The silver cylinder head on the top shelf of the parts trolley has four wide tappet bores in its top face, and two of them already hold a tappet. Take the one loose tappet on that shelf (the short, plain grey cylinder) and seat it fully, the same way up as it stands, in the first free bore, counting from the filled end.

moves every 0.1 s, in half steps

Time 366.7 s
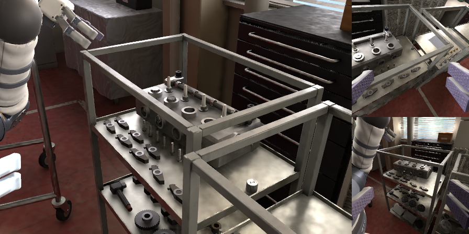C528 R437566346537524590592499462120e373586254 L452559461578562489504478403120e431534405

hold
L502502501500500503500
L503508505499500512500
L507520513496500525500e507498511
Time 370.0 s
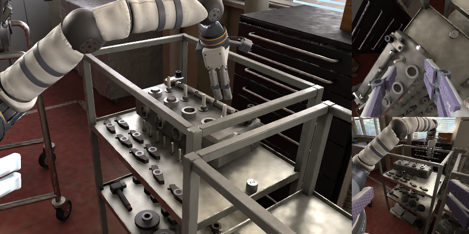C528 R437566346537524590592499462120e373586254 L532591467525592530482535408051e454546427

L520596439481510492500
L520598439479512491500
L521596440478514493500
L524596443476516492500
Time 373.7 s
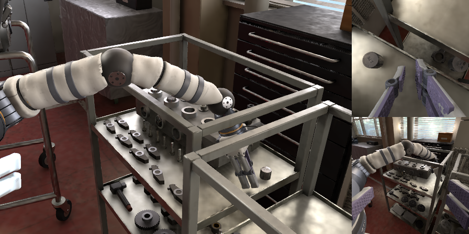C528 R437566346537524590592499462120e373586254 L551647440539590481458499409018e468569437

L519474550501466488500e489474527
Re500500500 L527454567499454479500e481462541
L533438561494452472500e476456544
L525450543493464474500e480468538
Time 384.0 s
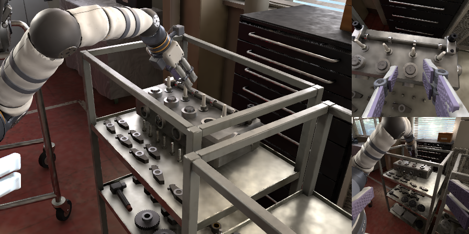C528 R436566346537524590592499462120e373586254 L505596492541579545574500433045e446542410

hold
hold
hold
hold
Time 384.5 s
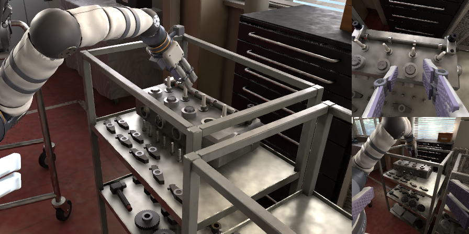C528 R437566346537524590592499462120e373586254 L505596492541579545574500433045e446542410

done
